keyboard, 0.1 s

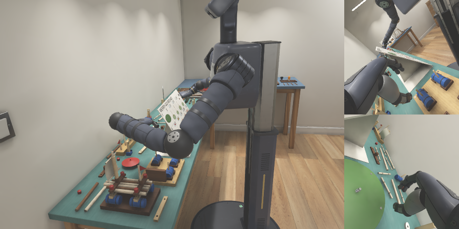R 21 527 1682, -47 88 4, -77 -39 -51, 38, tips 15 21 125, 23 73 126, 6 73 125, -10 40 66, -21 39 60. L -126 457 993, 23 92 31, -54 39 -75, 61, tips 16 -9 124, 24 -85 125, 6 -85 125, -10 -40 66, -21 -39 59. Base. Camera 620, -2 33 94, 100 7 0

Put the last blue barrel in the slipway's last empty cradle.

R> a11 r5 s11 i1 q1 l1 z5 thumb 0 -4 0 index 0 3 0 middle 0 4 0
